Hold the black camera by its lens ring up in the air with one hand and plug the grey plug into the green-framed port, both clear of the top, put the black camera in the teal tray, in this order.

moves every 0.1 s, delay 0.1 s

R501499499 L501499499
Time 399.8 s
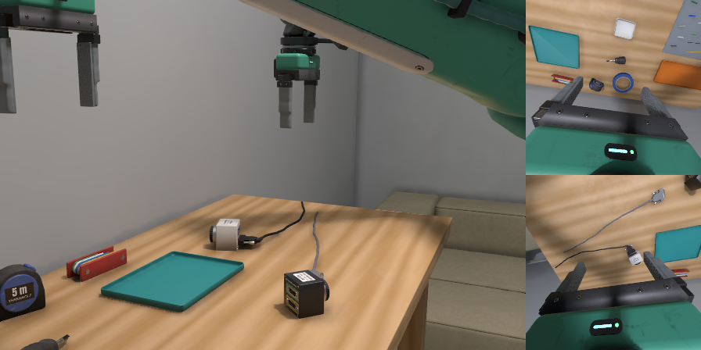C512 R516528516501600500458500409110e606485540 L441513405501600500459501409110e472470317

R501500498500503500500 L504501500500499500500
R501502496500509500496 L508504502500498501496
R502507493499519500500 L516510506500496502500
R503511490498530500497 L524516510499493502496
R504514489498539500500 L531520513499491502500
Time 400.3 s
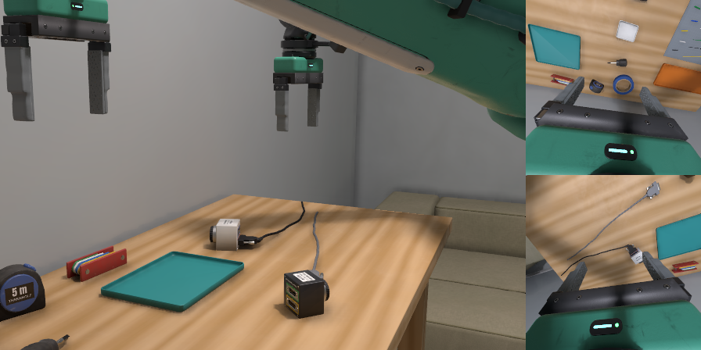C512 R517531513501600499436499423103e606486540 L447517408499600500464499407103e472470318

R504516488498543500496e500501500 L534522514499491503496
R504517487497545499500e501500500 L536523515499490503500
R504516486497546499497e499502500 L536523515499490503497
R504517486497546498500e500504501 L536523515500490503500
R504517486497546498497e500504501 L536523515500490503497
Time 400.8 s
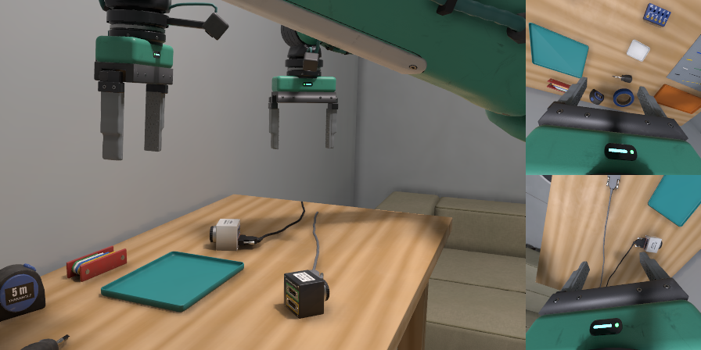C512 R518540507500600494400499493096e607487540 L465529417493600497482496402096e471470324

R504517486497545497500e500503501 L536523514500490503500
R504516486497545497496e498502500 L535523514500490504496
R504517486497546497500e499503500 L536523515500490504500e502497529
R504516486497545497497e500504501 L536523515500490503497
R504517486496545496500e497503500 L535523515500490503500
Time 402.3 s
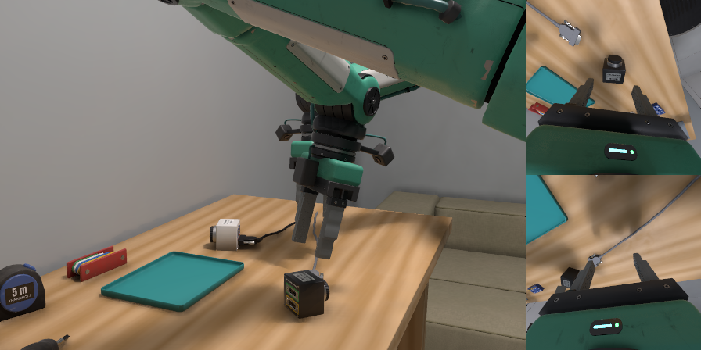C512 R524568487497598481573516567073e605492541 L520567442477597490536498407073e483473378

R502508493498522496500e495500499 L518512506501495502500
R501503495499512498500e497498499 L510506503501497501500
R501500497499505499500e498499499
hold
hold
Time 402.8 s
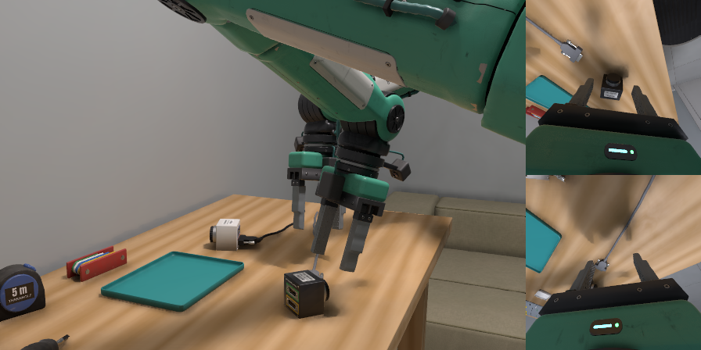C512 R524570485496598479586514548073e605491541 L525570444476596489540500408073e486475384

R500499499
hold
hold
R501498497 L501498498
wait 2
R500499499
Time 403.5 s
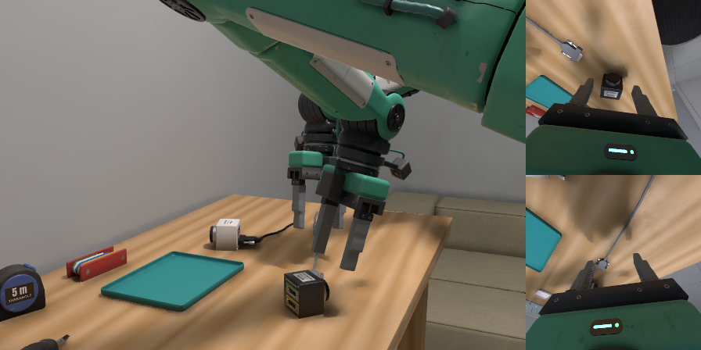C512 R524570485496598479586514549073e605491541 L525570444476596489540500408073e486475384

hold
L500500498500500500488
L499505497
L498510497501500500474
L496516497
L495520496
L495520496
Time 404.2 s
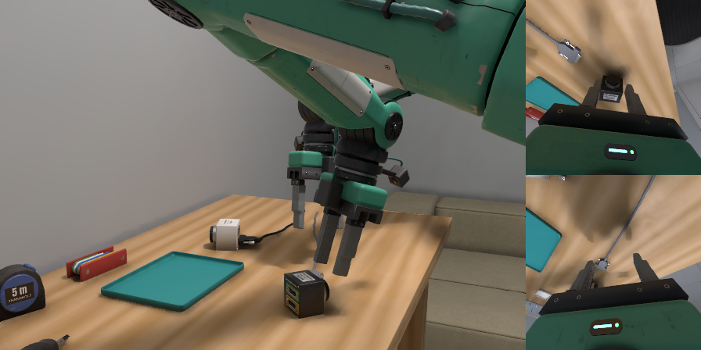C512 R524570485496598479586514549073e605491541 L524575443476597490540500408045e485479384

L496516497
L497512498
L498509498e500504502
hold
L500501498
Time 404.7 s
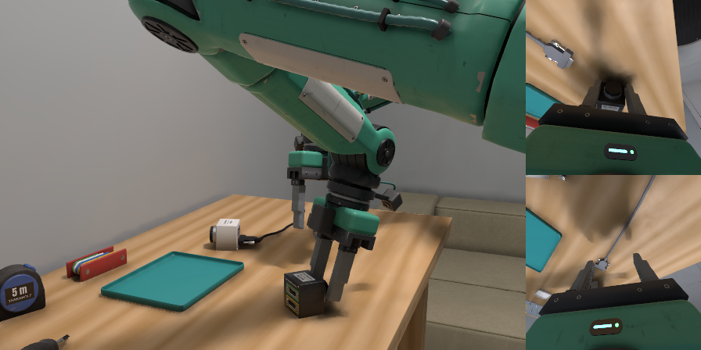C512 R524570485496598479586514549073e605491541 L522583442476597490540500408045e484482385

L501499499500500500460
L501499499500500500460
L501499499500500500460
L501499499500500500490
L501499499500500500490
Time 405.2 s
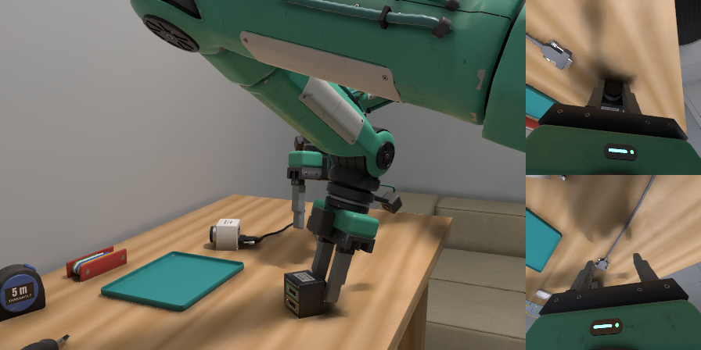C512 R524570485496598479586514549073e605491541 L522583442476597490540500408033e484482385

L501499499500500500490
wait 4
L500493498
L500486498500501499500
L498477498500509498500
L495471497499518496500
L493473495499527495500
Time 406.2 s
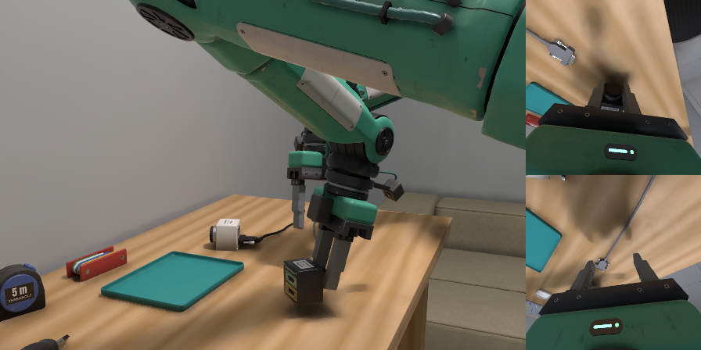C512 R524570485496598479586514549073e605491541 L521575442478597492528499404033e482478380

L491479494499532495500e488492474
R500500497501502500500 L491484494499534495500e488495474
R500500495500505499500 L491486495500534495500e488499474
R499502491500509498500 L492488495500534496500e488502475
R498503488500513497500 L491489495501534497500e489502475
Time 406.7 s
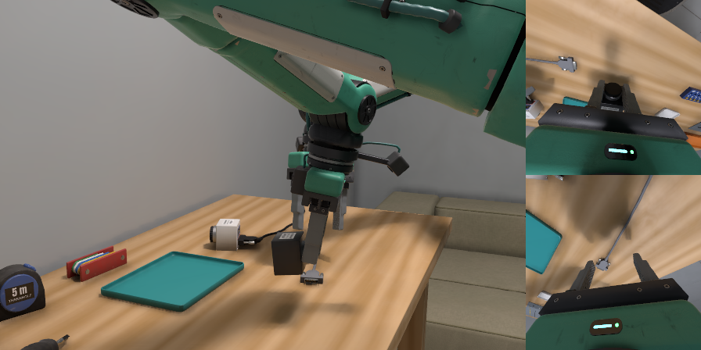C512 R524570484496598479590512543073e603491541 L516566439485599503469499405033e476476366

R497504486500516496500 L491490495501535498500e490503476
R497504485499517496500 L492490494502535499500e490504474
R498504485499517497500 L492490495502534500500e491505476
R498504485500517497500 L492490495503534500500e492505475
R497504484500518496500 L492490495504535501500e492505474
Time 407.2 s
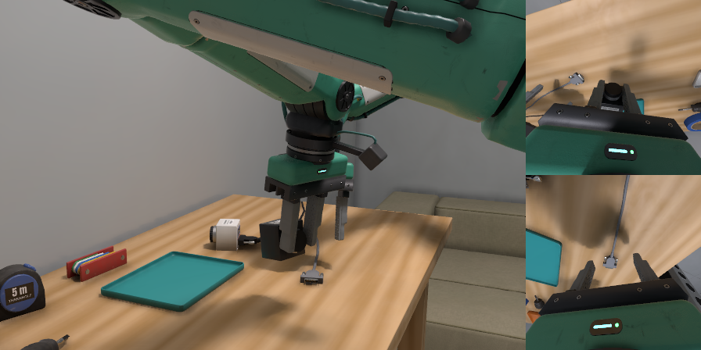C512 R522573477496598480599506514073e596490539 L511562437493599514419503442033e471477353

R497505484499518496500 L491490494504534502500e493506475
R497504485499516497500 L491491495504533503500e494506477
R498503488500514497500 L493491496504530503500e495506479
R498502491500511498500 L495492496504523502500e496505482
R499501493500507499500 L496495497503515502500e497504487
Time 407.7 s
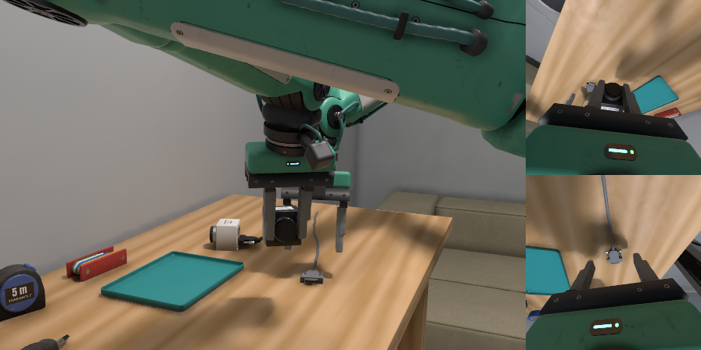C512 R521575470497598480599500486073e589489537 L507557435499597524400501493033e468480341

L498498498502507501500e499503494
R501499498500501500500
L501498499
L501498499500500500500
hold
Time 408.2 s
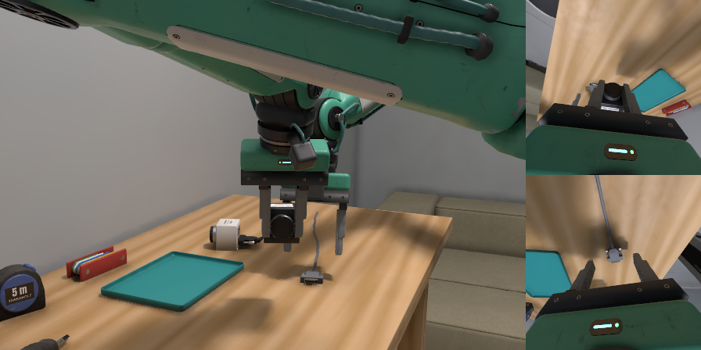C512 R521576469497598480599500483073e589489537 L506557435500597525400500499033e468480339

hold
R500505496500500500488
R500510492500500500479
R500516490
R500519491500499500500
R500517493
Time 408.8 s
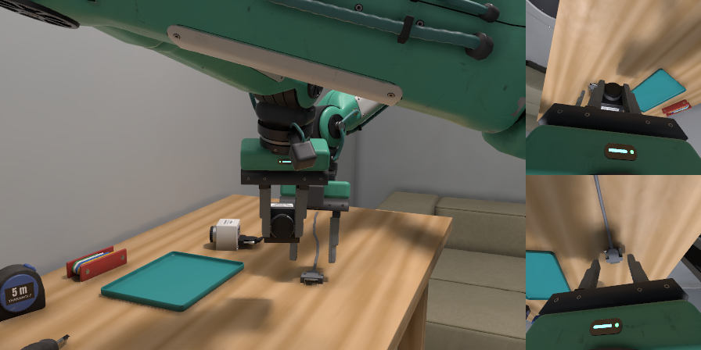C512 R520581467497598480599500483052e585492536 L506557435500597525400500499033e468480340

R500513495500500500500
hold
hold
R500499499
R500499499500500500460
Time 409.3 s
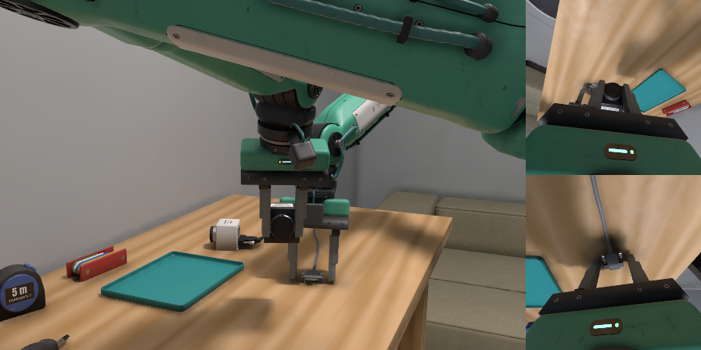C512 R520586465497598480599500484052e583494536 L506557435500597525400500499033e468480340

R500499499500500500460
R501499499500500500460
R501499499500500500490
R501499499500500500490
R500499499500500500490
hold
hold
R501499499
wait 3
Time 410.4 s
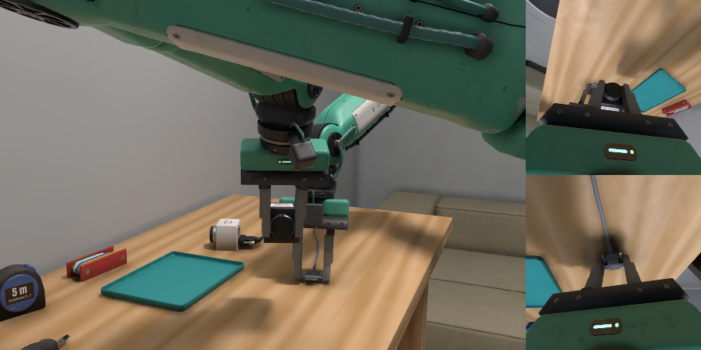C512 R520586465497598479599499484036e583494536 L506557435500597525400500499033e468480339

hold
hold
R501499500
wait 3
R501494499
R500487499
R498475499500499500500
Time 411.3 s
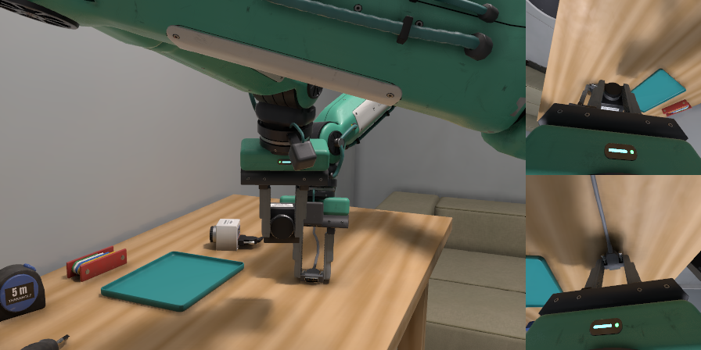C512 R520583465497598479599500484036e584493536 L506557435500597525400500499033e468480340

R495467499500498500500
R488460500500496500500
R482458500500493500500e493482494
R476457499500491500500e488482492
R473459496500491500500e483484490
